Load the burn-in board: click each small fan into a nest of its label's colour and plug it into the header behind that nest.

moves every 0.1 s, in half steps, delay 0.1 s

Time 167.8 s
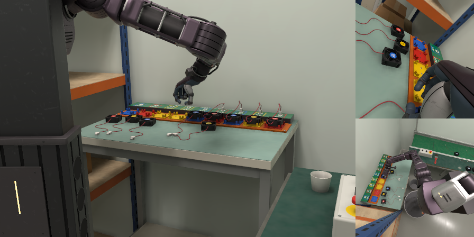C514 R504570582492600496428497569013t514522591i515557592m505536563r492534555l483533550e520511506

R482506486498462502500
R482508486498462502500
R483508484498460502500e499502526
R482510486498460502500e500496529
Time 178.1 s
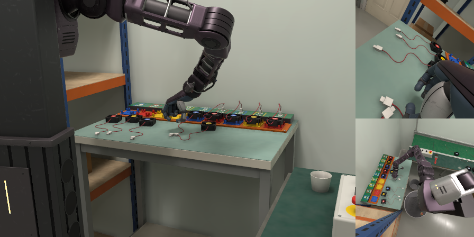C514 R496582558489599491416496554013t514522591i514557592m506536563r492534554l482532549e525504497

hold
hold
hold
R496508491500498498500t500501500i500499499
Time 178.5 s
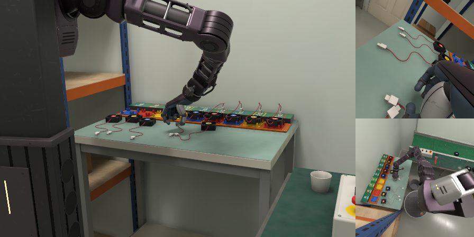C514 R496583558489599490416496553013t514522590i514557592m506536563r492534555l482533550e525504497

R493516482t500503499i501496498m500500499r500500499
R492522478500498500500t500502500i500498500r499500500
R493524482500498500500t500502500i500498500r500500499
R494522489t500500501i500501501r500500501
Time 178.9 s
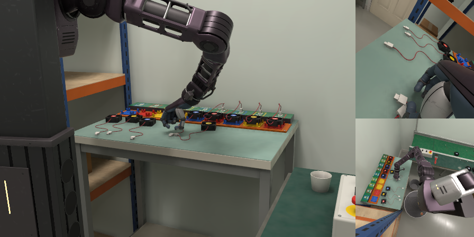C514 R495587554489599490415496552009t514524590i515555591m506536562r491534555l482533550e524505496

R497514495t500502499i500497499r501500500
R496506499t500500501i500500501m500500501r500500501
Rt500499500
Rt500499501
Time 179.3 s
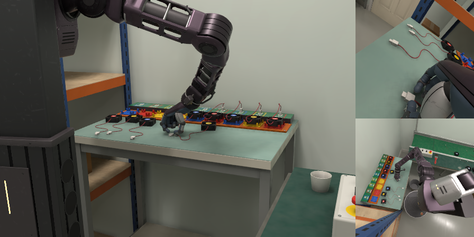C514 R495588553490599490415496552008t514525590i515554592m506536562r492534556l482533550e524506496

Ri500501500
Rt500499501
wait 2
R500502502
R500504502
R498510502t500498501
R498514502
hold
